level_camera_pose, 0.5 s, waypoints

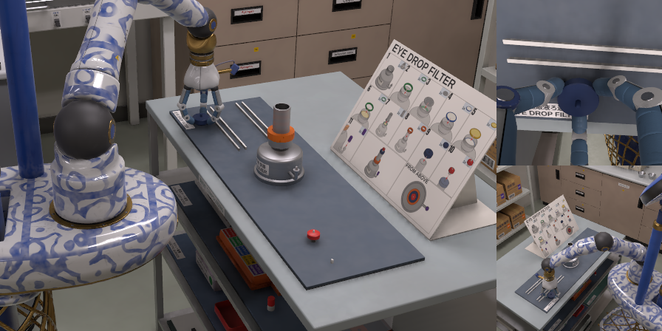R -95 920 1881, 0 100 1, -5 1 -100, 36, tips 0 -26 146, 21 12 146, -25 14 146. Base. Camera 949, 1 49 87, 100 -2 0
R476730720500600501495501400036t500500500i500500500m500500500 B500500500

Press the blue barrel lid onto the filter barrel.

R481716714500600500495500400021t500530484i465479474m537479475
